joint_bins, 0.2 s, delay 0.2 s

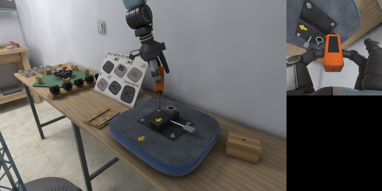R joints -11 59 -13 109 -28 -6 -29, 737 -32 1015, 31 -11 -94, 44 90 4, 35, tips 0 -33 156, 30 95 176, 0 25 158, -30 95 177. Torso joints 850. Base. Camera 424 -736 1288, 28 86 -43, 95 -31 -2

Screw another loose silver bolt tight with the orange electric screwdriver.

128 128 128 128 128 128 128 33 128 128 128 128 128 128 128 128 128 128 128 128 128 128 128 128
